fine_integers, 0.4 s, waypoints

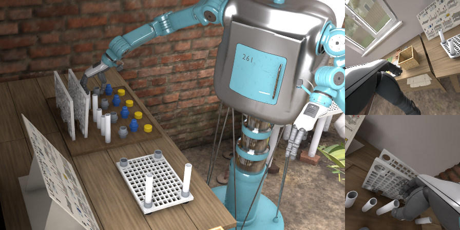R 366 -595 159, 0 0 -100, 66 -75 0, 40, tips 16 19 125, 21 74 126, 4 74 126. L 387 272 310, 0 0 -100, -100 0 0, 96, tips 15 12 123, 21 -106 124, 4 -106 125. Base. Camera 1481 524 1037, -71 -46 -53, -58 81 7
36551,-59545,15918,29350,11157,-10,4039,1566,1884,12450,2140,7419,12584,440,7427,12553,38678,27186,30969,-22214,22215,-3,9600,1514,1197,12310,2122,-10566,12424,411,-10619,12530,0,0,0

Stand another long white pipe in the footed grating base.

36534,-59475,11262,29355,11154,-10,2080,1503,2801,12451,2139,6145,12590,443,6466,12555,38680,27186,30961,-22215,22215,-1,9600,1512,1197,12310,2122,-10566,12424,411,-10619,12530,-2,-7,0
